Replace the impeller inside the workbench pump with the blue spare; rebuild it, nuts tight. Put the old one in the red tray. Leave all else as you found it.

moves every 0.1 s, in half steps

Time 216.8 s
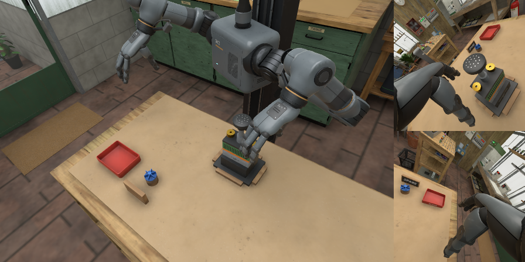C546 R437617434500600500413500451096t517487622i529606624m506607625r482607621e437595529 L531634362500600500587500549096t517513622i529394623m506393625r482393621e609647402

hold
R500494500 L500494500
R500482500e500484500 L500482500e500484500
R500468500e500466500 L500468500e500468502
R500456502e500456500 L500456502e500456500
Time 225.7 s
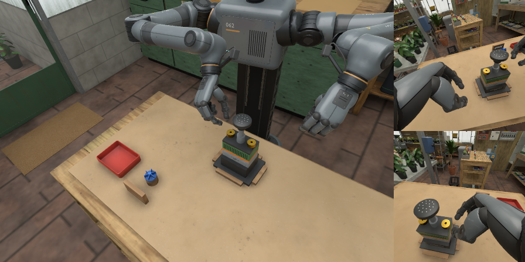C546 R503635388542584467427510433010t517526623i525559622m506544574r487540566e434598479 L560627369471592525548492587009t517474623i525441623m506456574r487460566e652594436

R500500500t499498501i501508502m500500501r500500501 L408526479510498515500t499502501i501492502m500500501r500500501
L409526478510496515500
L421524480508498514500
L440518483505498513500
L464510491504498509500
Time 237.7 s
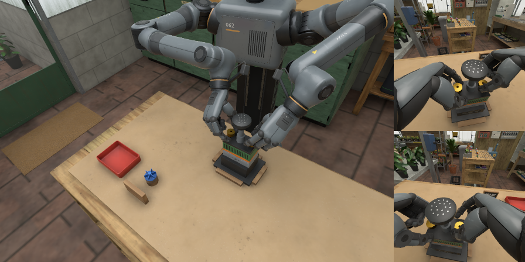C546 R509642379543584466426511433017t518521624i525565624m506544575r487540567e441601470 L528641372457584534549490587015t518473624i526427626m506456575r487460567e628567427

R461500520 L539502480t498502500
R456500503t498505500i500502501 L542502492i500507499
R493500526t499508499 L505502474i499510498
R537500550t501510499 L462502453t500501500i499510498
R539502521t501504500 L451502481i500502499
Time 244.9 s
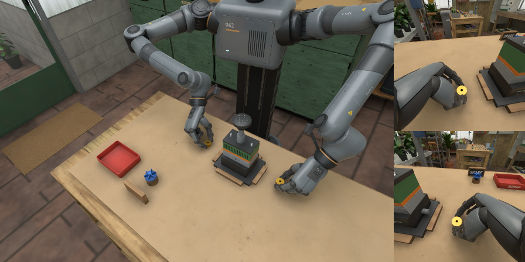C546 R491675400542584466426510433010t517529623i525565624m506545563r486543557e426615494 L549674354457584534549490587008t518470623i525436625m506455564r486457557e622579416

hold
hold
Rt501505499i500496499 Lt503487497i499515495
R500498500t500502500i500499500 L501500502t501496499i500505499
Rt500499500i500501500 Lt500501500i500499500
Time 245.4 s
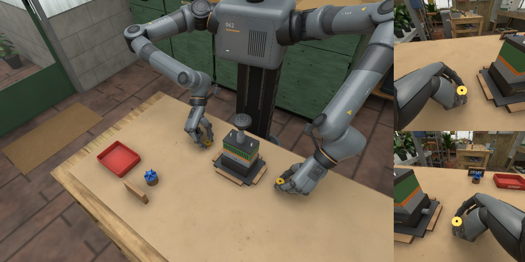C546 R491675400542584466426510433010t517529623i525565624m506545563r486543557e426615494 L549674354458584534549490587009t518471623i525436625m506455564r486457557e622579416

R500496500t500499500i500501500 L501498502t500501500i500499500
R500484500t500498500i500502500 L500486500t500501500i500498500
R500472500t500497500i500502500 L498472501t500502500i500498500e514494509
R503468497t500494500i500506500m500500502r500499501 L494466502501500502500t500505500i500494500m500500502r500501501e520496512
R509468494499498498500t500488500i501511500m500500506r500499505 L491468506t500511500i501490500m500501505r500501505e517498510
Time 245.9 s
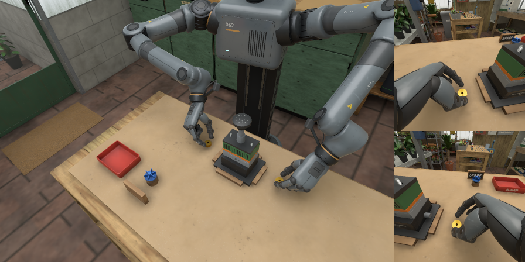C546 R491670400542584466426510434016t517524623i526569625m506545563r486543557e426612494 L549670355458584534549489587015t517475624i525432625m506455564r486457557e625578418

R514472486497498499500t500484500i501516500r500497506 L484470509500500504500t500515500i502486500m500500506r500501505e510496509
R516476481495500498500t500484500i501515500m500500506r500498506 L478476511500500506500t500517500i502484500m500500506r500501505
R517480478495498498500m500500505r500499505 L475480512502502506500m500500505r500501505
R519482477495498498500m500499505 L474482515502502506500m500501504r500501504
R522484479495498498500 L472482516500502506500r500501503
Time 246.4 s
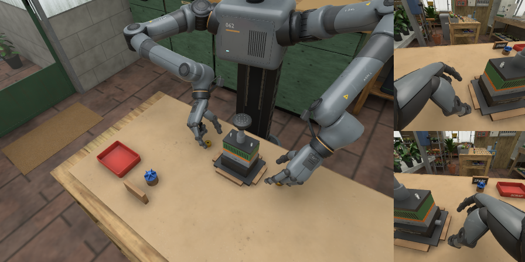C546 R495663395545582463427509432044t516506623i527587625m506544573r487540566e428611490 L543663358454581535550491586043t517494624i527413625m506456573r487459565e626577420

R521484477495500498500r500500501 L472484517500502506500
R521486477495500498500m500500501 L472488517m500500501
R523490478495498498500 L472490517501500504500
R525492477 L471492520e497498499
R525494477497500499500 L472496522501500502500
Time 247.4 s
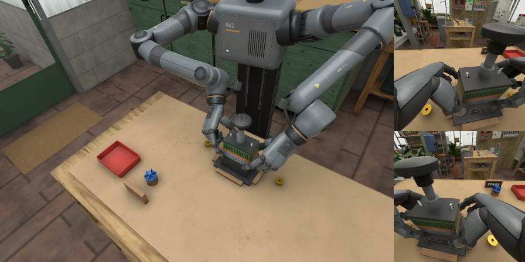C546 R509660382547579460428507431045t516505623i527588625m506544575r487540566e437614476 L528660368451579536551492586044t517495624i527413625m506457575r487460566e622573419

Le497500499
R501500502
L500498500
hold
Rt500503500i499496500 Lt500498500i500501500
R499500498500498500500t500505500i499494500 L498498501t500496500i500503500
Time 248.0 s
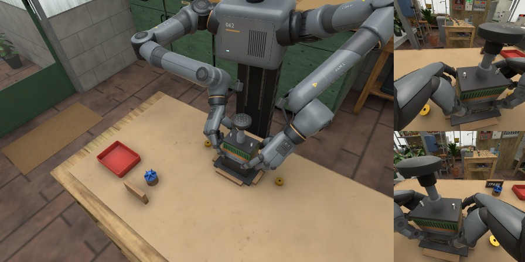C546 R509660382546579460428507431044t516505623i527587625m506544575r487540566e437614475 L527660369451579536551492586044t517495624i527413625m506457575r487460566e621573419

R499502496500496500500t500505500i499494500 L496498501500498500500
Rt500504500i499494500 Lt500497500i500503500
Rt500504500i499495500 Lt500497500i500503500
Rt501502500i500498500 Lt500502500i500503500
Rt500509500i499491499m500500498r500500498 Li500503499
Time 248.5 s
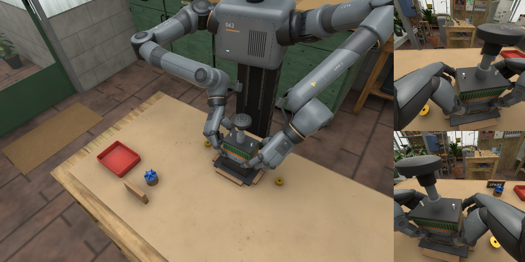C546 R509660381547579461429507430036t517510623i527581625m506544575r487540566e437614476 L527660369451579536550492586038t517491624i527417625m506457575r487460566e621572420

Rt501516499i499484498m500500497r500500497 Li500504500
Rt501518498i499482497m500500497r500500497 Li500505500
Rt502520498i499481497m500500497r500500497 Lt500499500i500501500
Rm500500497r500500497 Lt500494500i500505499m500500499r500500499
Rm500500497r500500497 Lt500488500i499511499m500500497r500500497
Rm500500497r500500497 Lt501482499i499517497
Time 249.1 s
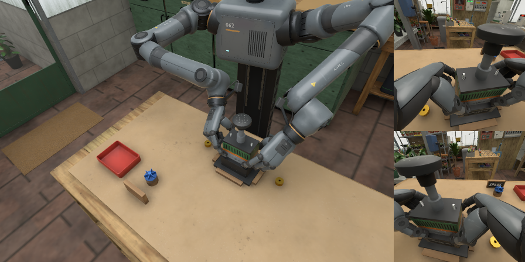C546 R509660381547579461429507430034t516511623i527579625m506544569r487540561e437614476 L527660369451579536550492586035t517491624i526421625m506456574r487460565e620572419

Li499517497m500500497r500500497
Rm500500497r500501498 Lt501481498i498519496m500500497r500500497
Lm500500497r500500497
Rm500500497r500501498 Lm500500497r500500497
R500498500 L501498502m500500497r500500497
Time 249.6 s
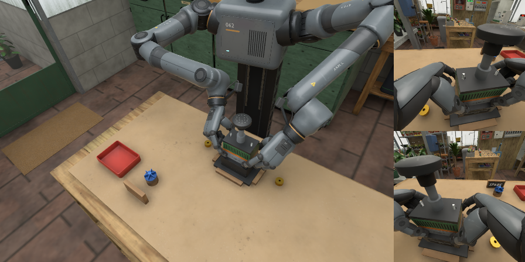C546 R509660381547579461429507430034t516511623i526579625m506544565r487541557e437614476 L527660369451579536550492586034t516490624i526422625m506456568r487460560e620572419

R500486500 L501486502
R501472502m500501499r500502499 L502470499499500503500t502482498m500500497r500499498
R501452502 L503452501e524494516
R501440502 L503438501e525490520
R501436502 L503432501t503482498m500499498r500499499e523490521
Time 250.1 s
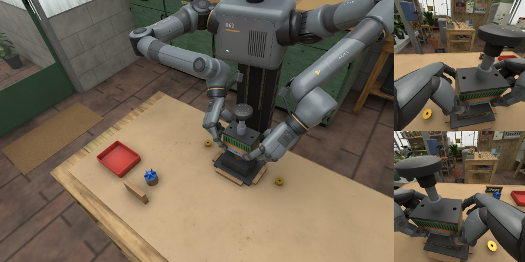C546 R509650381547579461429507430034t515511623i526579625m506545563r486543556e437610475 L527649369450579536550493586034t516490624i526422625m506456565r487459557e624570423

R499434503 L503434501e523492519
R501442502 L503440501500500500500e519494516
R501450502 L503450501e516496513
R499472503 L500470500e509500507
R501488502
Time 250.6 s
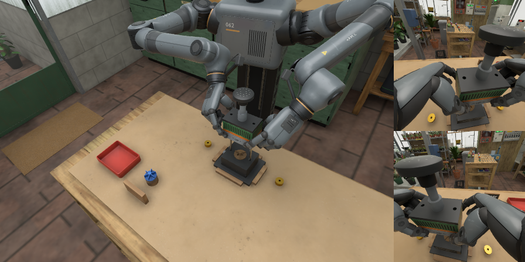C546 R509638381547579461429507430034t516511624i526579625m506545563r486543556e437604475 L527637369450579536550493586035t516490624i526422625m506455563r487458557e628568427

L502496499
L502498499500500500500
L503498501
R514498507 L516496507
R530496516 L535494512
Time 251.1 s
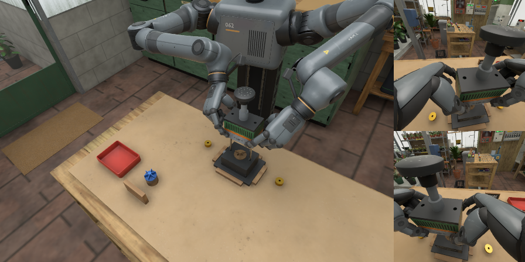C546 R511638382547579461429507430034t516511624i526579625m506545563r486543556e437603475 L529637370450579536550493586035t516490624i526422625m506455563r487458557e630569427

R547494520 L552494516
R557494525 L564494520
R558494526 L565494524
R555494525 L559496524e588650525
R546496523 L550498519
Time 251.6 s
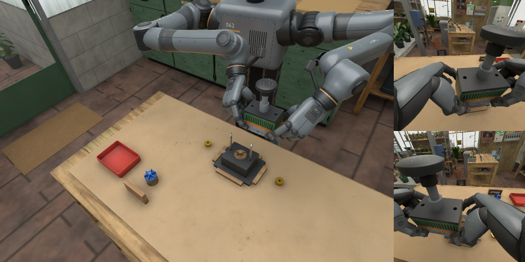C546 R527636388547579460429507430034t516511624i526579625m506545563r486543556e443602468 L544636376449579536551494586035t517490624i526422625m506455563r487458557e651592434

R533496517 L540498514
R515498511 L521496509
R503498507
L504496499
hold
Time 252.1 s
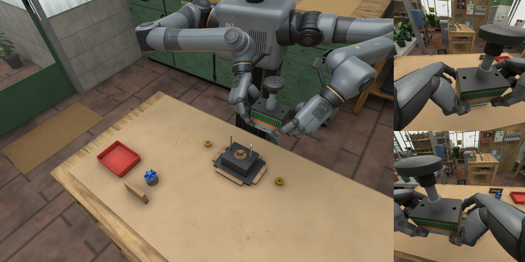C546 R530636390547579461429507430034t516511624i526579625m506545563r486543556e446601466 L547636378450579536551493586035t517490624i526422625m506455563r487458557e655603438

R498498501
L506498498500498500500e499516496
Le500538496
Le500548494
Le495554493
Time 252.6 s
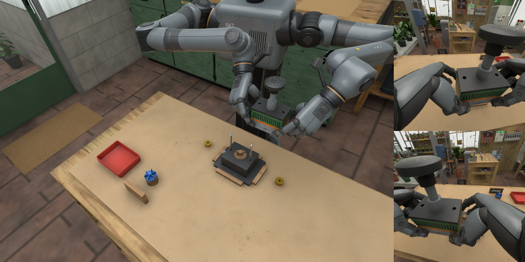C546 R531636390547579461429507430034t516511624i526579625m506545563r486543556e446601466 L547636378450579536550493586035t517490624i526422625m506455563r487458557e655609437

R490498496 L497496493e490550487
R472498483 L479496478e479516468
R453500467 L460498464e471476454
R437500454e480512519 L447496448499498498500e459478441
R427500447 L440498440e444526430
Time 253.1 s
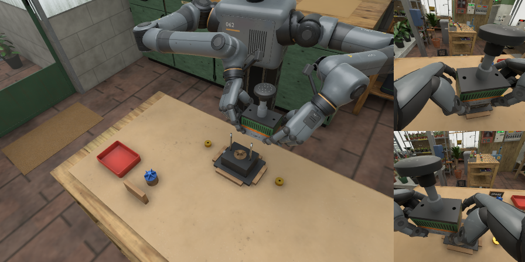C546 R523636383547579461429507429034t516511624i526579625m506545563r486543556e443602468 L539636371450579536551493586035t517490624i526422625m506455563r487458557e649612427

R426498443 L437496439
R426498443 L437496439
R425498446 L436496442
R423498447 L434498442498496501500
R425500446 L436500442
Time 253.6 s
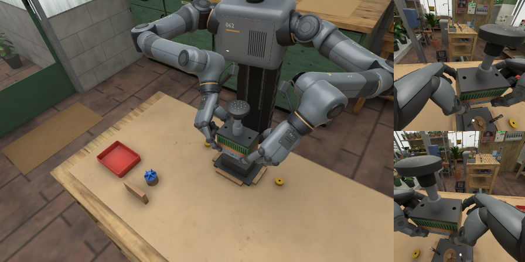C546 R502636366547579461430507429034t516511624i526579625m506545563r486543556e440604471 L518636355450579536551493586035t517490624i526422625m506455563r487458557e629622410

R427510445 L438510441
R433530449 L444528445
R443554458 L456552453
R461574472 L473574465
R477588485 L489588478
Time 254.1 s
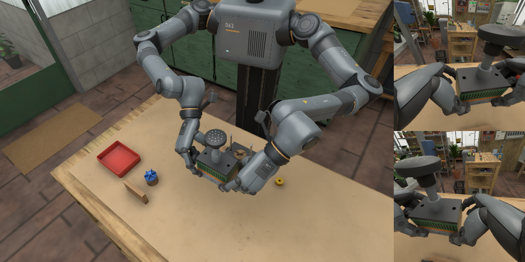C546 R489650355548579461430508429034t516511624i526579625m506545563r486543556e442610470 L504650343450579536551493586035t517490624i526422625m506455563r487458557e612629403

R486594491 L499594486
R487592494 L502594488
R488584496 L502584488e493526509
R488568498 L503568492e496518506
R492546501 L507546495
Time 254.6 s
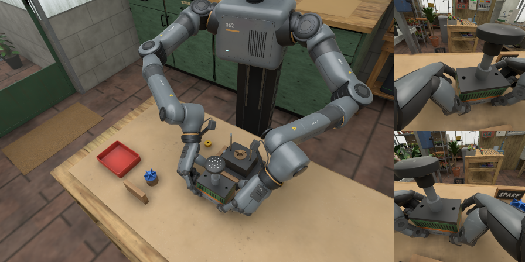C546 R488672353548579461430507429034t516511624i526579625m506545563r486543556e444620469 L503672342450579536551493586035t517490624i526422625m506455563r487458557e609637405

R494526502 L507526497
R493508503
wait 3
R494500502t503519498i498483497
Rt503512500i499491500m500500501r500500501
Rt502499502i501507503m500499505r500499503
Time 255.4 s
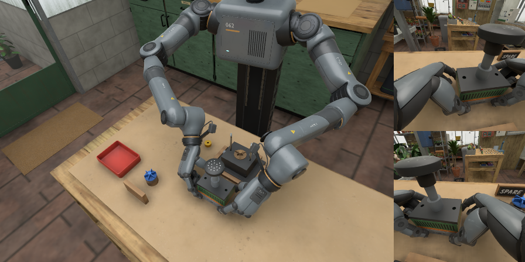C546 R488674353547579461430507429034t516511624i526579625m506545563r486543556e445622469 L503673342450579536550493586035t517490624i526422625m506455563r487458557e609638406

Rt501484500i502520500m500500506r500498506
R494502500t500478498i502523497m500500506r500499506
Rt500484498i502517496m500500506r500499506
Rt500489498m500500505r500499505
Rm500500504
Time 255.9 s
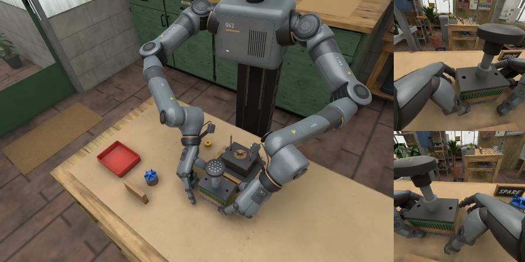C546 R486674353547579461429507430068t517491623i529605624m506544573r487541565e444622469 L504673341450579535550493586035t517490624i526422625m506455563r487458557e609638406

hold
hold
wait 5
R499498503t500503501i500498501 Li498518497r500499500
R484490515500498500500t500512502i499489502 L502500499t500491500i499509499
R468480528501496502500t500516500i499483500 L503500497t500501500i500499500r500501500
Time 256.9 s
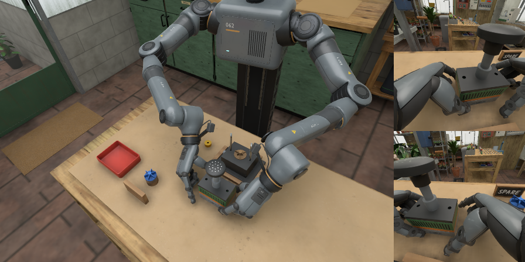C546 R486674354547579461429507429069t517489622i529604624m506544575r487541567e443622471 L504674341450579535550493586035t517490624i526422625m506455563r486457557e609638406

R464458538503492507500t500514496i499487498 Lr500501500
R469440542508488514500t500511491i500490492 L502500499t500501500i500498500
R491438536511484522500t500512486i500489486 L517494489t500501500i500498500
R510444526512482525500t500508493i500493495 L533488476500502500500t500503500i500497500
R520448522516480528500t500505500i500496500m500499498r500500499 L547482466t500508500i501490500m500501505r500501504
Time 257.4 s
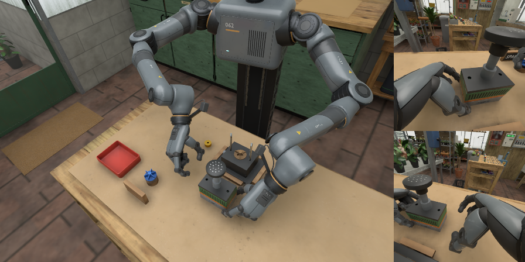C546 R480660364539588471438502422031t518514611i527579614m506544575r487541567e436611477 L508672338450579535550493586040t517493624i527419625m506455563r487458557e610637405

R520450522516478528500t500501497i500498496m500499500r500499500 L552476462i501489500m500502507r500501505
R519450525516478528500t500501495i500499493 L553468460t500504500m500501508r500501505
R519450525514480529500i500500495m500500501r500500501 L551464460m500500506r500500506
R520450524513480527500t500501500i500499500m500501500r500501500 L545470467m500499504r500500505
R521452522513478527500t500507499i499493498m500500497r500500498 L535478475
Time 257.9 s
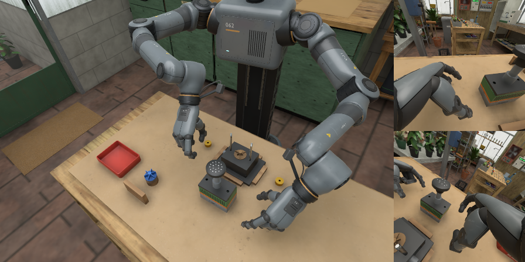C546 R484646371517598490454499411028t518516608i527577610m506544575r487540567e438599474 L521665328450579536551493586051t517500624i528408625m506457573r487459565e612632404

R530456520513476527500t500502499i500499499m500500499r500500499 L518488486m500499501
R540462519511474523500t499498499m500500501r500500501 Lm500500501
R558474511508470514500
R572486504504466509500t500498500r500500501
R581494498501464504500
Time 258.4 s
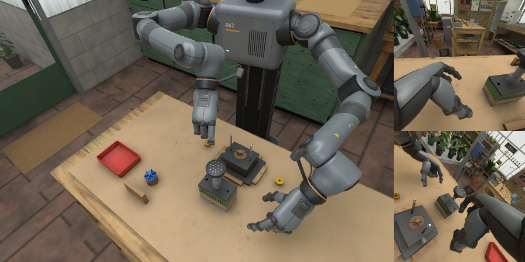C546 R497638375500600500480500402027t517516607i527576609m506544575r487540567e445593468 L524663326450579536551493586051t517500624i528408625m506456575r487459566e612631404

R585500496500464500500
R580514496500466500500e526524474
R572530497500468500500
R544556497499480498500
R516574498
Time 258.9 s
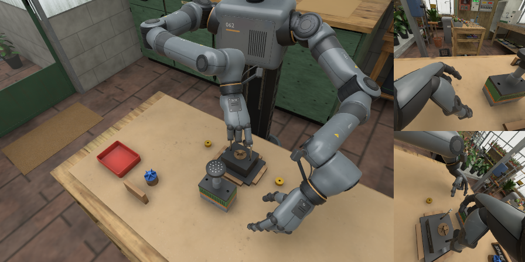C546 R516642374499600500508500400027t517516607i527576609m506544575r487540567e452598462 L524663326450579536551493586051t517500624i528408625m506456575r487459566e612631404

R502572499
R498554501
R499528503
R501508502
hold
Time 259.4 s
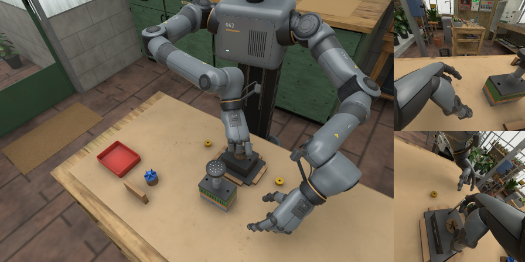C546 R517656374500600500509500400027t517516607i527576609m506544575r487540567e451604462 L524663326450579536551493586051t517500624i528408625m506456575r487459566e612631404

R500500500
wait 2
R500518500
R498536501
R498544501
R498540501
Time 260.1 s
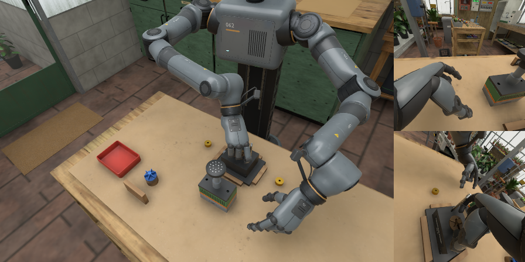C546 R517663374500600500509500400027t517516607i527576609m506544575r487540567e451606462 L524663326450579536551493586051t517500624i528408625m506456575r487459566e612631404

R501524502
hold
hold
Rt500499501i500501501
Rt500502501i500498501
Rt500505501i499496501
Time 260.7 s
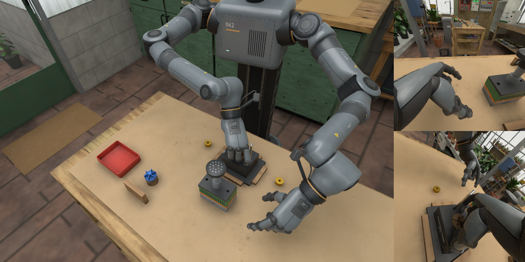C546 R517665374501600500509500400026t517517607i527575608m506544575r487540567e451607462 L524663326450579536551493586051t517500624i528408625m506456575r487459566e612631404

hold
Ri500495500
Ri500495500
Rt501501500i500500501
Ri500498500m500500499r500500499
Rt501502500i500498499m500500497r500500497
Rt501503500i500496499
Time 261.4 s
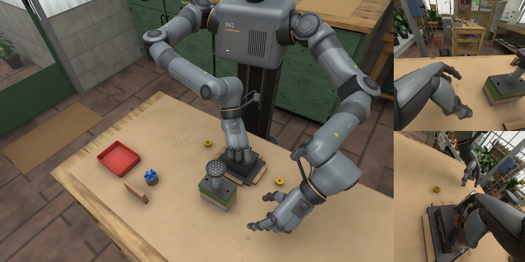C546 R517665375501600500509500400020t517521607i526571608m506544573r487540565e451607462 L524663326450579536551493586051t517500624i528408625m506456575r487459566e612631404

Rm500500497r500500497
Rm500500497
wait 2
R498504501r500501499
R498500501
R500494500
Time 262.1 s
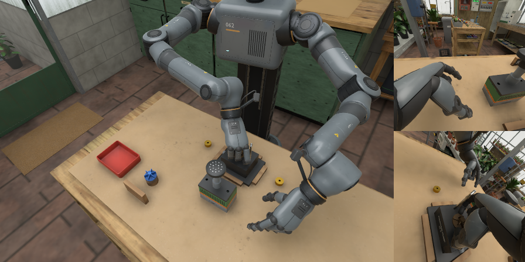C546 R517665375500600500509500400020t517521607i526571608m506544570r487541562e451607462 L524663326450579536551493586051t517500624i528408625m506456575r487459566e612631404

R500490500
R500482500m500500499
R498478501t500504499i499495499r500500499
R500476500t500505499i499494499m500500498r500500498
R500478500t501506498i500493498m500500498
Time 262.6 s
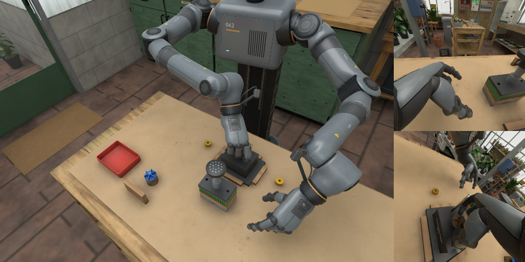C546 R517660374500600500509500400020t516521608i526570609m506544568r487541561e451605462 L524663326450579536551493586051t517500624i528408625m506456575r487459566e612631404

R500486500t501507498i499493498m500500498r500501498
Rt501508497i499492497m500500498r500501498
Rt501509497i499491497
hold
R500496500t502509497m500501498r500500498
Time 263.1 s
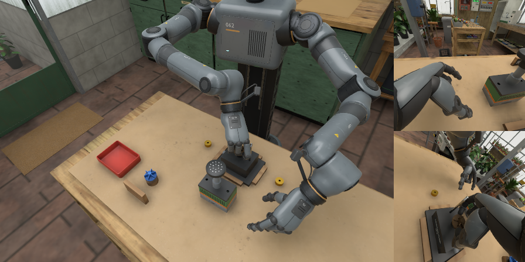C546 R517659374500600500509500400019t515521608i526570609m506544566r487542558e451604462 L524663326450579536551493586051t517500624i528408625m506456575r487459566e612631404

R500478500
R498454501
R498428501
R492414501
R462428502501508502500
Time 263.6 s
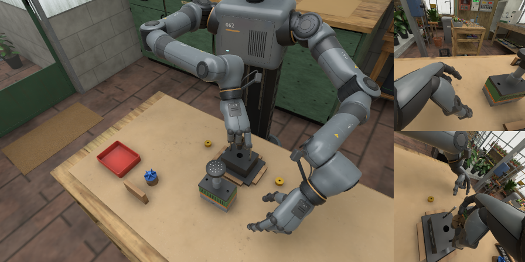C546 R516644374500600500509500400020t515521608i526570609m506545564r487542557e451598463 L524663326450579536551493586051t517500624i528408625m506456575r487459566e612631404

R429454505500516500500
R408480506500522500500
R400496508502524499500
R400508509502526499500
R402516509500526500500
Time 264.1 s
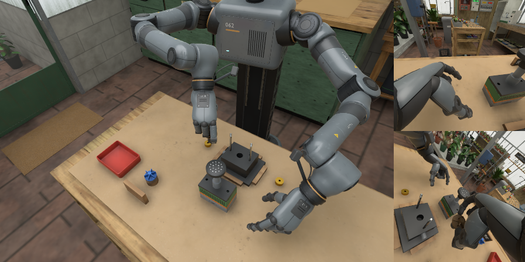C546 R495639376500600500491500400020t515521608i526570609m506545564r487542557e441595472 L523663326450579536551493586051t517500624i528408625m506456575r487459566e612631404

R403522511500526500500
R401526511500528500500
R404526512500528500500
R404526512501528502500
R405524510501528502500t503509497i499490496m500500499r500501500
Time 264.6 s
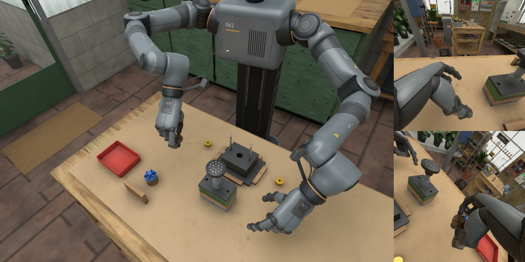C546 R465646379500600500463500407020t515521608i526570609m506545564r487542557e433597482 L523663326450579536551493586051t517500624i528408625m506456575r487459566e612631404

R405526510500528500500
R404526512500528500500
R404526512500528500500
R403526511501528502500
R403526511501528502500
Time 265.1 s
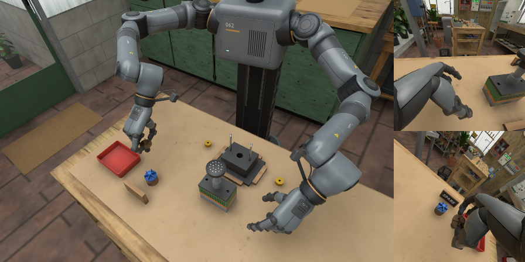C546 R438653382500600500440500420020t516521608i526570609m506545563r486543557e429599488 L523663326450579536551493586051t517500624i528408625m506456575r487459566e612631404

R406526512500528500500
R410524512498526501500
R428518509498520501500
R451512507500514500500
R477504503
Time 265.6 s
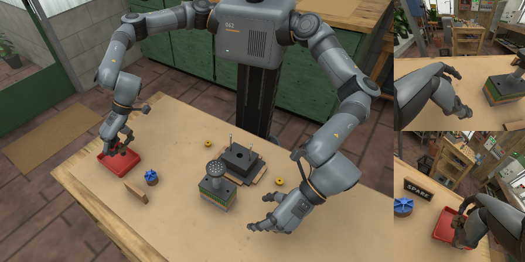C546 R417659385500600500425500434020t516521608i526570609m506545563r486543557e427601490 L523663326450579536551493586051t517500624i528408625m506456575r487459566e612631404

R496500500501502502500
hold
hold
R501514502
R501528504
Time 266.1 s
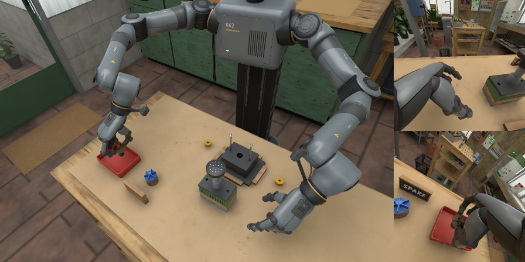C546 R416661385500600500424500435020t516521608i526570609m506545563r486543557e427602490 L524663326450579536551493586051t517500624i528408625m506456575r487459566e612631404

R502538506
R501538504
R501532504
R501522502
R500512500
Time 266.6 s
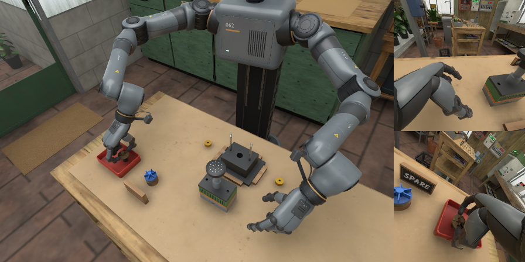C546 R417670386500600500424500435020t516521608i526570609m506545563r486543557e427605490 L524663326450579536551493586051t517500624i528408625m506456575r487459566e612631404

hold
hold
hold
Rt502505499i500495498
R500506500t501500500i500499500
Rt500499500i500501500
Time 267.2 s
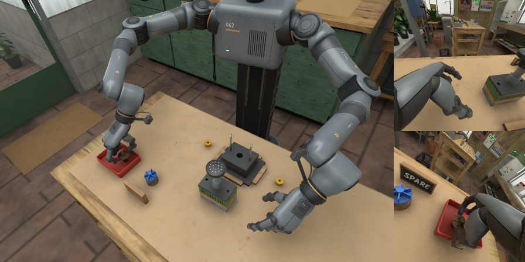C546 R417670386500600500424500435020t516521608i526570609m506545563r486543557e427605490 L524663326450579536551493586051t517500624i528408625m506456575r487459566e612631404

R499504503t500498500i500502500
R499492503t500497500i500503500
R500476500t500496500i500503500
R500458500t500493502i500508501m500499504r500498504
R501450502t501495501i501506501m500500506r500498506
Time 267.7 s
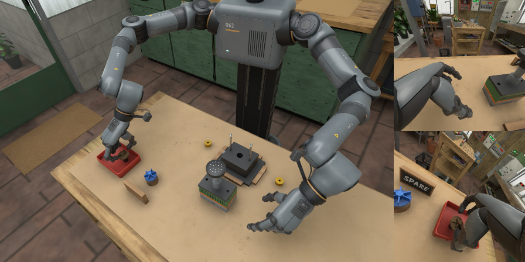C546 R417665386500600500424500435028t516516608i527575610m506545564r487542558e427603490 L524664326450579536551493586051t517500624i528408625m506456575r487459566e612631404

R501456502m500500506r500498507
R502470499t501500500m500500506r500499505
R500484500m500500505r500499504
R500494500m500499504
hold
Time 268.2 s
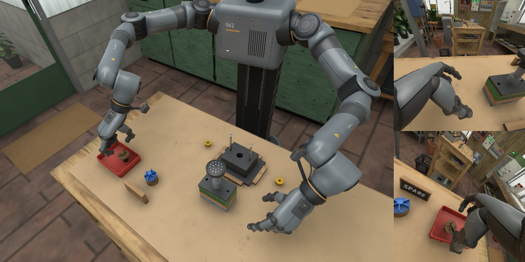C546 R417658386500600500424500435031t517514609i527579610m506544574r487540566e427601491 L524663326450579536551493586051t517500624i528408625m506456575r487459566e612631404

Rm500500501
hold
Rt500498503i500503505
Rt500492510i501511512
Rt500482513i502520513
Rt500479509i501518508
Rt500483503i501513501
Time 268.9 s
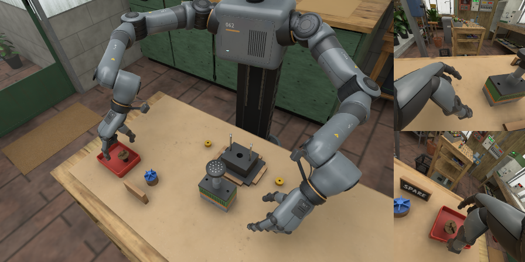C546 R417658386500600500424500435060t517496623i528600625m506544574r487540566e427601491 L524663326450579536551493586051t517500624i528408625m506456575r487459566e612631404

hold
Rt500497499
hold
hold
Rt500499500
